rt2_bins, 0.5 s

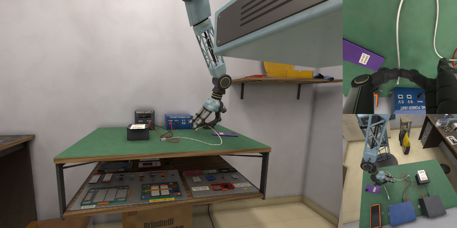R 696 -141 889, 29 8 -95, 4 99 10, 0, tips 0 -13 158, 30 106 171, 0 7 162, -30 106 171. Camera -81 423 1076, 92 -38 -12, -38 -92 1

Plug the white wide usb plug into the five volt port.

0 143 95 184 121 125 60 255 128 130 127 128 127 129 128 126 127 128 127 129
